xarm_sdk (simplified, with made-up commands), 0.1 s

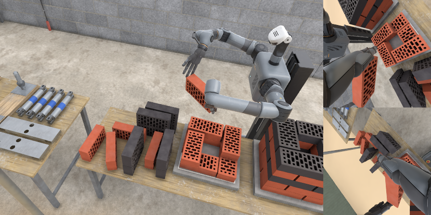R 574 156 638, 12 99 -4, 32 -8 -94, 27, tips 58 103 74, 33 142 97, 6 150 106, -23 153 85. L 492 375 535, 58 -35 -74, 82 29 50, 28, tips 58 -103 74, 33 -142 96, 6 -153 101, -22 -144 98. Base. Camera 619 1327 1455, 7 -69 -72, -99 -15 5
right.set_servo_cartesian([574.0, 156.1, 638.4, -92.6, -19.0, -6.2])
right.set_gripper_position(235)
right.move_thumb(58.1, 103.0, 73.6)
right.move_index(33.3, 142.4, 96.6)
right.move_middle(5.6, 149.5, 105.8)
right.move_ring(-22.9, 153.0, 84.6)
left.set_servo_cartesian([492.2, 374.5, 535.4, 145.9, 26.6, 92.4])
left.set_gripper_position(248)
left.move_thumb(57.9, -103.1, 74.2)
left.move_index(33.3, -142.5, 96.3)
left.move_middle(5.6, -152.8, 101.5)
left.move_ring(-21.8, -143.6, 97.6)
base.move(0.0, 0.0, 0.0)

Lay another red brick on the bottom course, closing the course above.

right.set_servo_cartesian([561.4, 167.9, 648.8, -87.0, -14.3, -8.6])
right.move_thumb(58.2, 102.9, 73.6)
right.move_index(33.2, 142.6, 96.5)
right.move_middle(5.6, 152.7, 101.7)
right.move_ring(-18.9, 119.0, 117.4)
left.set_servo_cartesian([498.6, 363.5, 543.4, 146.6, 28.6, 98.9])
left.set_gripper_position(244)
left.move_thumb(58.3, -102.9, 73.6)
left.move_index(32.7, -141.7, 97.0)
left.move_middle(5.6, -152.7, 102.0)
left.move_ring(-18.8, -121.5, 114.9)
base.move(0.1, 0.0, 4.8)
